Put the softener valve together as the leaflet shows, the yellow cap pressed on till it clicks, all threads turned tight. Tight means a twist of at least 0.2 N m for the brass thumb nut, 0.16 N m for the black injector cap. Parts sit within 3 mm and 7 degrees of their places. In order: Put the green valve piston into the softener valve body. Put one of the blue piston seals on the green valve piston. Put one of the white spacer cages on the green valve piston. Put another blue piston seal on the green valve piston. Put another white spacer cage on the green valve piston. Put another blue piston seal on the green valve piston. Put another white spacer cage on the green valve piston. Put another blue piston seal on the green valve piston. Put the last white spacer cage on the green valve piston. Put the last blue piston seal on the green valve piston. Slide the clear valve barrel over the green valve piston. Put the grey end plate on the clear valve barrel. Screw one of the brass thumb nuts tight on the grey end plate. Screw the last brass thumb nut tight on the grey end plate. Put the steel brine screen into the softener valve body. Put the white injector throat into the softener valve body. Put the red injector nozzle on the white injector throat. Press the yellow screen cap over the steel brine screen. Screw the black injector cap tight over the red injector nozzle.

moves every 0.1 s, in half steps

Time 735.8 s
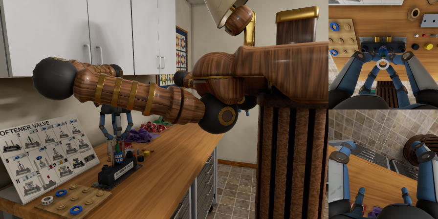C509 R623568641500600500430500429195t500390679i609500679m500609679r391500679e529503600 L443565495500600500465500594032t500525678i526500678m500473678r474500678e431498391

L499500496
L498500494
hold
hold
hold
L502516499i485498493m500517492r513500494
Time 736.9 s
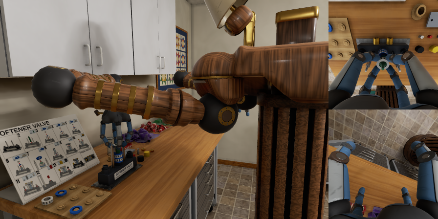C509 R623568641500600500430500429195t500390679i609500679m500609679r391500679e529503600 L443577495500600500465500594032t500525678i526499678m499473678r474500678e430504391

L501534496
L503524497
L501512498
hold
Li485499493m502517492r513499494
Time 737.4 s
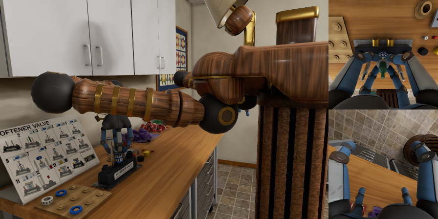C509 R623568641500600500430500429195t500390679i609500679m500609679r391500679e529503600 L443582495500600500465500594032t500525678i526499678m499473678r474500678e429507391

hold
L501500498
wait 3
Lt500492496i487499494m501514493r511499495
L499500498500498500500t500497498i495500498m501506497r505500498
Lt500501500i501500500m500499500r499500500
Lt500501500i501500500r499500500
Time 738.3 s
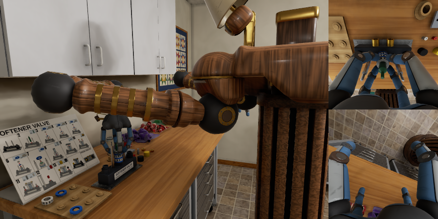C509 R623568641500600500430500429195t500390679i609500679m500609679r391500679e529503600 L443582495500600500464500593035t500526678i528500678m500472679r473500678e429507391

L501500496t500501500i501500500m500499500r498500500
L501496496t500502500i502500500m500498500r498500500
L501478496t500505500i504500500m500496500r495500500
L501456498t500507500i506500500m500494500r494500500
L501428498m500496500
L498410494
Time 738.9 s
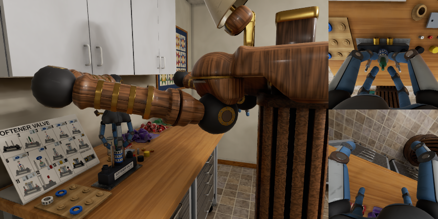C509 R623568641500600500430500429195t500390679i609500679m500609679r391500679e529503600 L443573495500600500464500593048t500534678i534500678m500466679r467500678e431502391

L487412483
L470432469
L450466448
L433496434
L429520427
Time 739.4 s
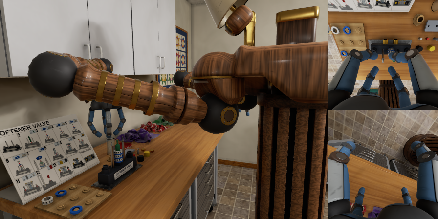C509 R623568641500600500430500429195t500390679i609500679m500609679r391500679e529503600 L433559485500600500465500594049t500534678i535500678m500466679r466500678e435496380

L432536430
L436550437
L442560442
L444566443
L444566443501502502500e506552465
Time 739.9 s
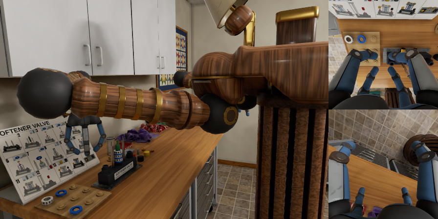C509 R623568641500600500430500429195t500390679i609500679m500609679r391500679e529503600 L415574468501600500465500594049t500534678i535500679m500466679r466500678e437507366

L444566443
L446568445
L446566445
L450562448
L459550460
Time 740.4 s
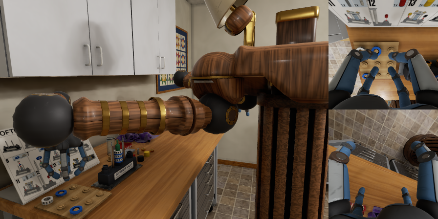C509 R623568641500600500430500429195t500390679i609500679m500609679r391500679e529503600 L399592453501600501465500594049t500534678i535500679m500466679r466500678e440519357

L473536470
L487516485
L498502494
hold
hold
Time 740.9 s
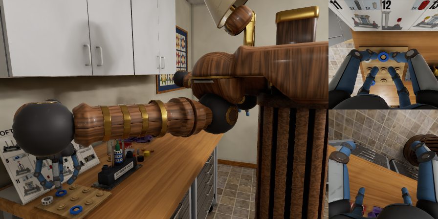C509 R623568640500600500430500429195t500390679i609500679m500609679r391500679e529503600 L395597449500600501465500594049t500534678i535500679m500466679r466500678e441522355

hold
hold
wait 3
L502518499
L502536499t500498500i498500500m500502500r501500500
L502544499t500493500i492500500m500508500r507500500
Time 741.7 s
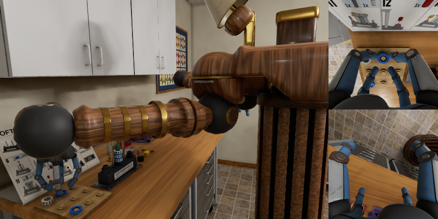C509 R623568641500600500430500429195t500390679i609500679m500609679r391500679e529503600 L396601450500600500465500594048t500534678i534500679m500466679r466500678e441524355

L502538499t500497500i498500500m500501500r501500500
L504524499t500497499i494500498m500506498r506500498
Lt500499500i498500500m500502500r501500500
Lt500497501i497500501m500504501r503500501
Lt500501501i501500501m500499501r498500501
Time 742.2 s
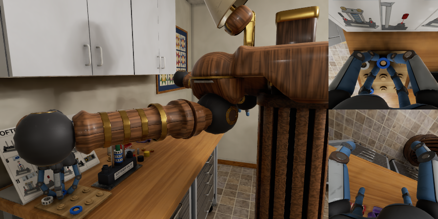C509 R623568641500600500430500429195t500390679i609500679m500609679r391500679e529503600 L396607450500600500465500594039t500529678i529500678m500471678r470500678e441526355

Lt500497498i494500497m500505497r505500498
Lt500493495i488500493m500512493r511500494
L502496501t500490495i486500492m500515492r514500493
L504480507i487500494m500513494
L511462518
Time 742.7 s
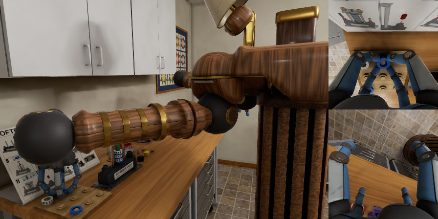C509 R623568640500600500430500429195t500390679i609500679m500609679r391500679e529503600 L396605450500600500465500594035t500528678i527500677m499473677r472500677e441526356

L524446539t500492496
L536438560
L543436569e477472548
L547434568e476472555
L549434563
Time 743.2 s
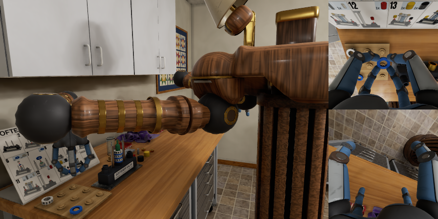C509 R623568641500600500430500429195t500390679i609500679m500609679r391500679e529503600 L405589466499600500465500594035t500528677i527500677m500473677r472500677e436517365

L553432560
L556432557
L559432554499500498500
L563434551
L564436548
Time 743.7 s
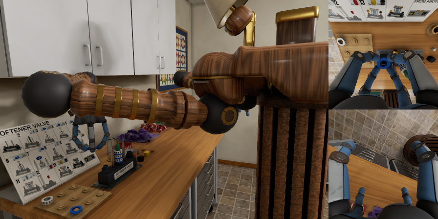C509 R623568641500600500430500429195t500390679i609500679m500609679r391500679e529503600 L420571481500600500465500594035t500528677i527500677m500473677r472500677e433506377

L567436545m501513494r511500495
L570444542
L571470536
L567502530
L550524521
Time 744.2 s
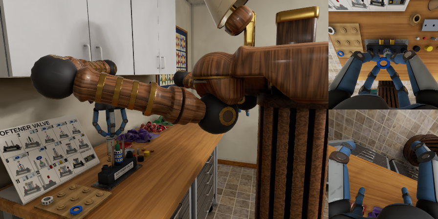C509 R623568641500600500430500429195t500390679i609500679m500609679r391500679e529503600 L439561493499600500465500594035t500528677i527500677m500473677r472500677e432497389

L532534511
L515522502
L505508496
hold
hold
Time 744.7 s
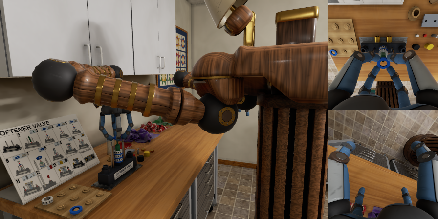C509 R623568641500600500430500429195t500390679i609500679m500609679r391500679e529503600 L443566494500600500465500594035t500528677i527500677m500473677r472500677e431499391

hold
hold
hold
L499498496
hold
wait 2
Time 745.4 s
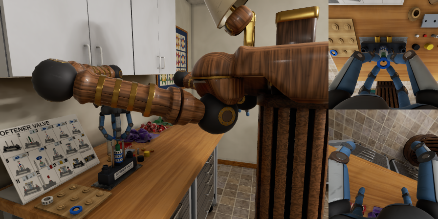C509 R623568641500600500430500429195t500390679i609500679m500609679r391500679e529503600 L443566494500600500465500594035t500528677i527500677m500473677r472500677e431499390

L501514498
L501528498e493524504
L501536498e492530500
L503540495
L501538496
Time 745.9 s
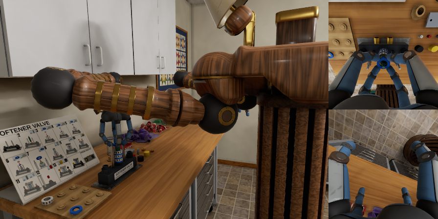C509 R623568641500600500430500429195t500390679i609500679m500609679r391500679e529503600 L443574494500600500465500594035t500528677i527500677m500473677r472500677e430504391

L501534498
L501528498t500491496i487501494m500513494r510501496
L503520497
L501510498
hold
hold
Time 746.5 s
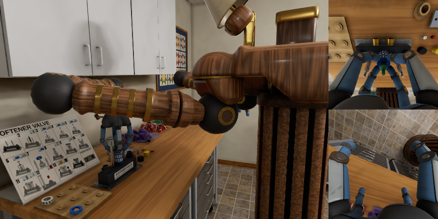C509 R623568641500600500430500429195t500390679i609500679m500609679r391500679e529503600 L443580494500600500465500594035t500528678i527500677m499473677r472500678e429507391

hold
Lt500495498i494500497m500506497r506500498
L501500496t500501500i499500500m500501500r501500500
L501500496500502500500i501500500m500499500r499500500
Lt500502500i501500500m500499500r498500500
Lt500502500i502500500m500498500r498500500
Lt500502500i503500500m500497500r497500500
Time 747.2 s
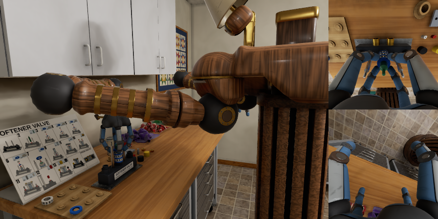C509 R623568641500600500430500429195t500390679i609500679m500609679r391500679e529503600 L443580494500600500466500594040t500531678i529500678m499471678r469500678e429507391

Lt500505500i507500500m500493500r495500500
L501494498t500505501i506500501m501494501r495500501
L501476498i505500501m501495501
L501452496t500502501i503500501r498500501
L498426492
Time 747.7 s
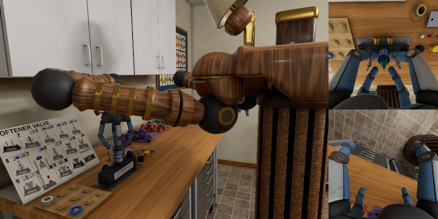C509 R623568641500600500430500429195t500390679i609500679m500609679r391500679e529503600 L443573494500600500466500594053t500536679i536500679m500464678r464500679e430505390

L490412486t500498500i498500500m500502500r502500500
L471428465t500497499i496500499m500504499r505500498
L450458444t500498500i499500500m500501500r502500500
L435492427500498500500t500497499i497500499m500503499r504500499
L429516421t500494498i492500497m500508497r509500497
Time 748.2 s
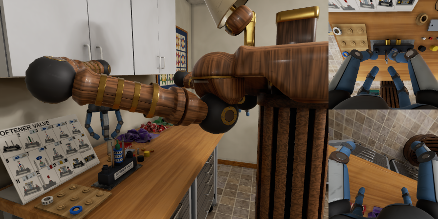C509 R623568641500600500430500429195t500390679i609500679m500609679r391500679e529503600 L431561481500600500465500594046t500533678i533500678m500467678r468500678e434499379

L431534420t500500501i500500501m500500501r499500501e513542436
L435546425t500502501e512546442
L437552427
L437550427
L437550427r499500500
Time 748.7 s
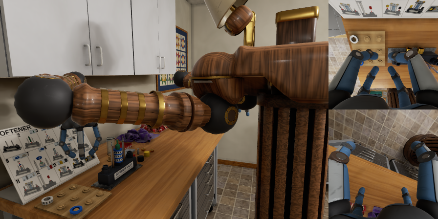C509 R623568641500600500430500429195t500390679i609500679m500609679r391500679e529503600 L412574461501600500465500594047t500533679i533500679m500467679r467500679e439509361

L438550429
L438554430
L441560432
L443560433
L444558437
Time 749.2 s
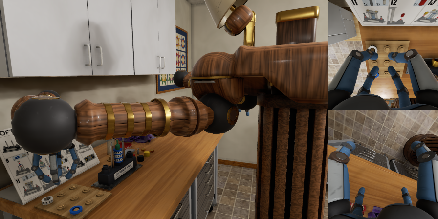C509 R623568641500600500430500429195t500390679i609500679m500609679r391500679e529503600 L397589444501600500465500594047t500533679i533500679m500467679r466500679e444519351

L456548448
L470534463
L484516482
L496502495
hold
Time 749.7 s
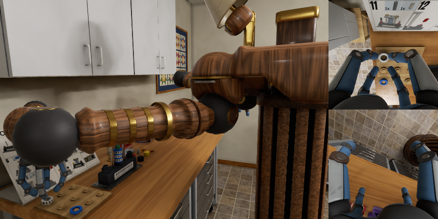C509 R623567640500600500430500429195t500390679i609500679m500609679r391500679e529503600 L389597436500600500465500594047t500533679i533500679m500467679r466500679e446523348

hold
hold
hold
L504498501
hold
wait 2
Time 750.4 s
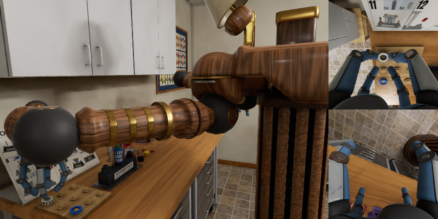C509 R623568640500600500430500429195t500390679i609500679m500609679r391500679e529503600 L389597436500600500465500594047t500533679i533500679m500467679r466500679e446523348

L502518499
L502536499t500497500i497500500m500503500r503500500
L502544499t500492500i495500500m500505500r506500500
L502538499t500495500i494500500m500505500
L502522499t500495500i494500500m500506500r506500500e497524505
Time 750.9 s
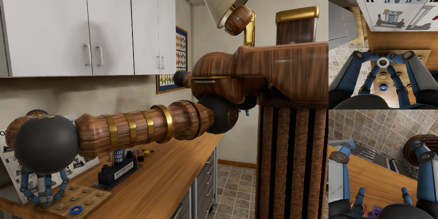C509 R623568640500600500430500429195t500390679i609500679m500609679r391500679e529503600 L389605436500600500465500594037t500527679i529500679m500471679r471500679e445528348

Lt500496500i494500500m500506500r506500500e499514502
Lt500498499i497500498m500504498r504500498
Lt500494497i491500495m500509495r509500495
Lt500490494i485500491m500515491r515500491
Lt500489494i484500492m500516492r516499492
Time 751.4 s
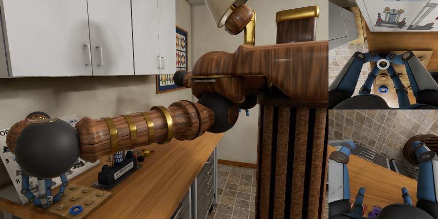C509 R623568640500600500430500429195t500390679i609500679m500609679r391500679e529503600 L389606436500600500465500594033t500526679i526500678m500473678r474501678e446529348

L502494501t500490495i485500493
L506478505r515499493
L514460513
L532446530
L547442549
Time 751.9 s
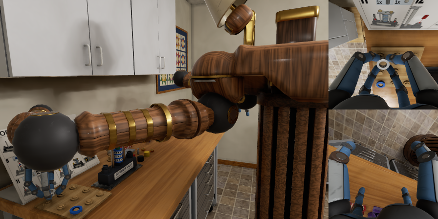C509 R623567640500600500430500429195t500390679i609500679m500609679r391500679e529503600 L392599439500600500465500594032t500525678i526500678m500473678r474501678e445525349

L557440560
L560440564
L560440564
L560440562
L560440562
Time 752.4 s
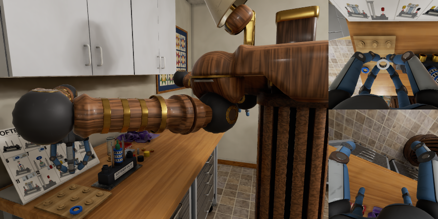C509 R623568641500600500430500429195t500390679i609500679m500609679r391500679e529503600 L408583457499600500465500594032t500525678i526500678m500473678r474501678e441515357

L560442562
L560442562
L560440562e480472554
L560440562
L560442562
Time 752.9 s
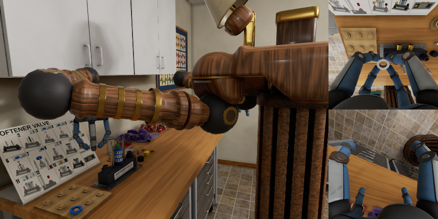C509 R623568641500600500430500429195t500390679i609500679m500609679r391500679e529503600 L424567474499600500465500594032t500525678i526500678m500473678r474501678e436505370

L560444564
L562456563
L560486562
L554516555
L538532539
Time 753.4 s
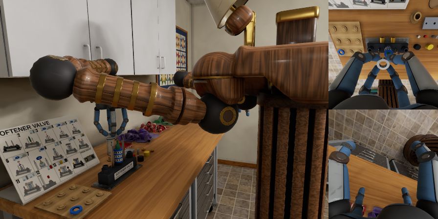C509 R623568641500600500430500429195t500390679i609500679m500609679r391500679e529503600 L439559490499600500465500594032t500525678i526500678m500473678r474501678e432498388

L523536522
L512524507
hold
hold
hold
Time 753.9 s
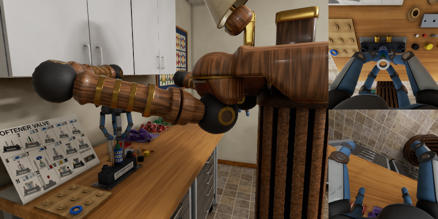C509 R623568641500600500430500429195t500390679i609500679m500609679r391500679e529503600 L444565494500600500465500594032t500525678i526500678m500473678r474501678e431500391

hold
hold
L499500496
hold
hold
hold
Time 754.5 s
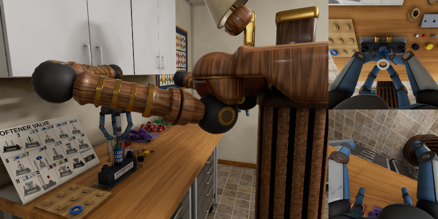C509 R623568641500600500430500429195t500390679i609500679m500609679r391500679e529503600 L443565494500600500465500594032t500525678i526500678m500473678r474501678e431500391

L501518498
L499536498
L499544498
L501544498
L503538495
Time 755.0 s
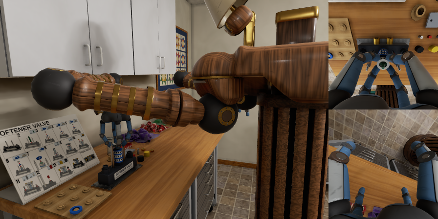C509 R623568641500600500430500429195t500390679i609500679m500609679r391500679e529503600 L443575494500600500465500594032t500525678i526500678m500473678r474501678e430504391

L503526495
L501512498t500490495i486501493r515498493
hold
L501500498
hold
Lt500493496i489500495m500511494r511499494
Lt500497499i496500499m500504499r504500499
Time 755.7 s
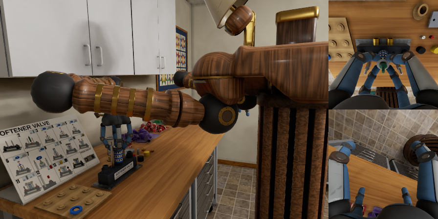C509 R623568641500600500430500429195t500390679i609500679m500609679r391500679e529503600 L443578494500600500465500594033t500525678i526500678m500473678r474500678e430506391

L501500498500498500500t500501500i501500500m500499500r499500500
Lt500501500i501500500m500499500r499500500
Lt500502500i502500500m500499500r498500500
Lt500502500i502500500m500498500r498500500
Lt500506500i506500500m500494500r494500500
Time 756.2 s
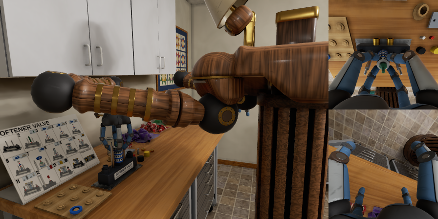C509 R623568641500600500430500429195t500390679i609500679m500609679r391500679e529503600 L443578494500600500464500593039t500529678i529500679m500470679r471500679e430506391

Lt500506500i506500500
L501494496
L501476496r498500500
L501452496
L500428492e506472500
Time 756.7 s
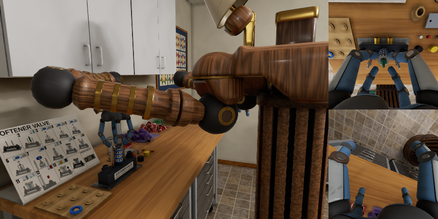C509 R623568641500600500430500429195t500390679i609500679m500609679r391500679e529503600 L443573494500600500464500593049t500534678i534500679m500465679r466500679e430503390

L497416484e509468489
L488436460e513476467
L480468433e517494443
L474500412e520514419
L472524402e524528410
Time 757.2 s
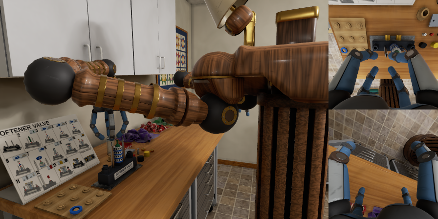C509 R623568641500600500430500429195t500390679i609500679m500609679r391500679e529503600 L438561479500600500465499593049t500534678i535500679m500465679r466500679e435499377

L472540402e526538411
L475548405
L476552409
L476554411
L477556413
